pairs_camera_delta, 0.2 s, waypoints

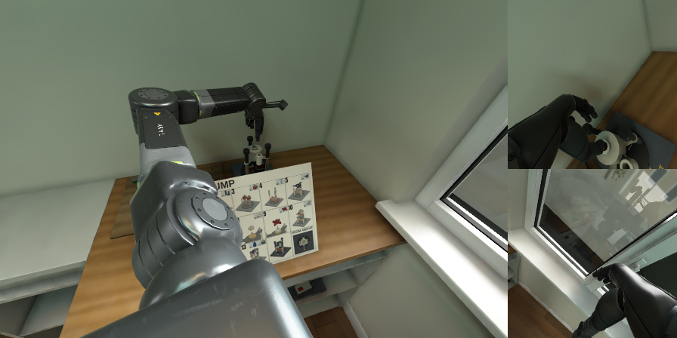R 498 190 48, 0 76 65, 91 -28 32, 96, tips 15 -12 123, 21 106 124, 4 106 125, -13 107 122, -28 104 102. L 19 -144 842, 0 76 65, -10 65 -76, 41, tips 15 -19 124, 24 -75 126, 6 -75 125, -10 -40 66, -21 -39 59. Base. Head 65 41. Camera 1484, 0 -76 -65

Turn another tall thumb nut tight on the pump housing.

R: position x=+0 y=+0 z=+0 rotation rx=+0.0 ry=+0.0 rz=+0.0 | L: position x=+14 y=+4 z=-10 rotation rx=+0.4 ry=-13.6 rz=-11.8 grip=-1 thumb thumb_x=+0 thumb_y=+0 thumb_z=+0 index index_x=+0 index_y=+0 index_z=+0 middle middle_x=+0 middle_y=+0 middle_z=+0 ring ring_x=+0 ring_y=+0 ring_z=+0 little little_x=+0 little_y=+0 little_z=+0 | base forward=+0 left=+0 turn_left=+0.0
